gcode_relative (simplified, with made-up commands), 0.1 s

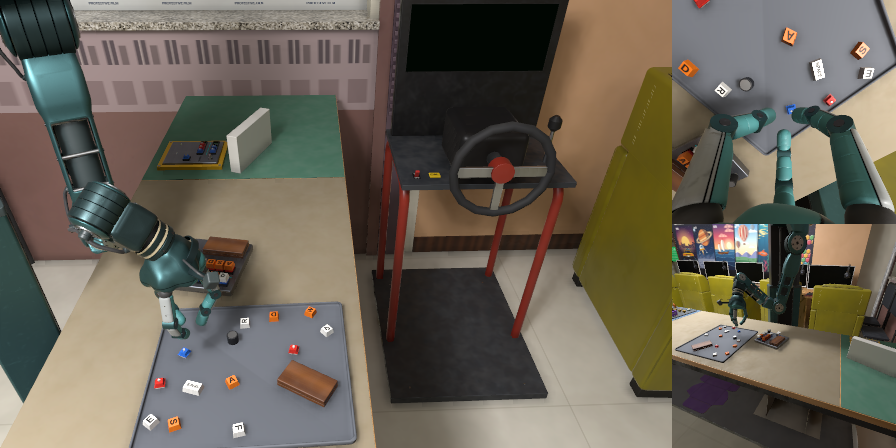R 106 -344 876, 0 -12 -99, -97 23 -2, 23, tips 0 -20 152, 17 10 153, -17 10 153. Base. Camera -61 -949 1495, 50 64 -58, 79 -62 1

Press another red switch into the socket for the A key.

G91 G1 X-13.8 Y-6.8 Z-4.3 A1.4 B-0.3 C-2.6 S23.9
